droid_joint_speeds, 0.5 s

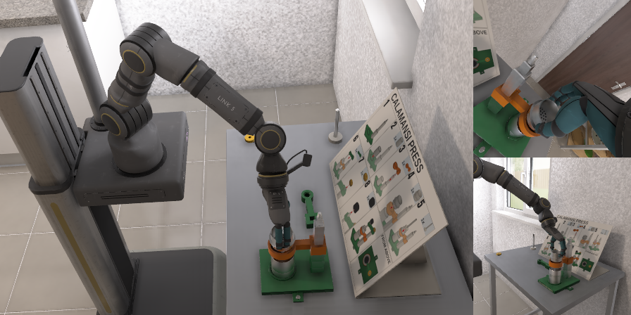R joints 38 22 7 101 -48 46 90, 423 -318 977, 1 1 -100, 0 -100 -1, 43, tips 13 11 105, 18 66 105, 3 66 105. Torso joints 558. Base. Camera 383 -985 1896, -4 70 -71, 100 -1 -8

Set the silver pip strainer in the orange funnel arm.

[-0.01, 0.01, -0.01, 0.00, -0.01, -0.01, 0.01, 0.65, 0.000, 0.000, 0.000, 0.000, 0.000, 0.000, 0.000, 0.000, 0.000, 0.000, 0.000, 0.000, 0.000]
